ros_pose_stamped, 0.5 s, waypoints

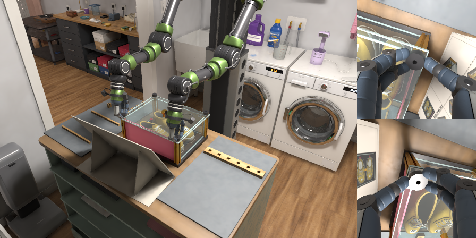R 685 -161 1030, -16 -6 -98, -92 -35 18, 19, tips 0 -18 145, 12 17 146, -12 19 146. L 686 164 1030, -18 -3 -98, 97 17 -18, 18, tips 0 18 145, 12 -18 147, -12 -16 147. Base. Camera 1463 703 1748, -69 -47 -55, -56 83 0
right_pose: {position: {x: 0.6855, y: -0.1609, z: 1.0297}, orientation: {x: 0.819, y: -0.567, z: -0.051, w: 0.072}}
right_gripper: {position: 0.0189}
right_thumb: {thumb_x: 0.0000, thumb_y: -0.0182, thumb_z: 0.1447}
right_index: {index_x: 0.0115, index_y: 0.0169, index_z: 0.1459}
right_middle: {middle_x: -0.0115, middle_y: 0.0188, middle_z: 0.1464}
left_pose: {position: {x: 0.6863, y: 0.1640, z: 1.0300}, orientation: {x: -0.641, y: -0.762, z: 0.067, w: 0.059}}
left_gripper: {position: 0.0180}
left_thumb: {thumb_x: 0.0000, thumb_y: 0.0181, thumb_z: 0.1447}
left_index: {index_x: 0.0115, index_y: -0.0180, index_z: 0.1466}
left_middle: {middle_x: -0.0115, middle_y: -0.0160, middle_z: 0.1466}
base: {forward: 0.0000, left: 0.0000, turn_left: 0.000}

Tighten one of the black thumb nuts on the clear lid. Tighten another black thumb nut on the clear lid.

right_pose: {position: {x: 0.6856, y: -0.1600, z: 1.0312}, orientation: {x: 0.800, y: -0.594, z: -0.053, w: 0.068}}
right_gripper: {position: 0.0040}
right_thumb: {thumb_x: 0.0000, thumb_y: -0.0100, thumb_z: 0.1422}
right_index: {index_x: 0.0115, index_y: 0.0118, index_z: 0.1439}
right_middle: {middle_x: -0.0115, middle_y: 0.0099, middle_z: 0.1434}
left_pose: {position: {x: 0.6866, y: 0.1643, z: 1.0310}, orientation: {x: -0.667, y: -0.740, z: 0.064, w: 0.058}}
left_gripper: {position: 0.0034}
left_thumb: {thumb_x: 0.0000, thumb_y: 0.0097, thumb_z: 0.1412}
left_index: {index_x: 0.0115, index_y: -0.0106, index_z: 0.1442}
left_middle: {middle_x: -0.0115, middle_y: -0.0086, middle_z: 0.1442}
base: {forward: 0.0000, left: 0.0001, turn_left: 0.000}
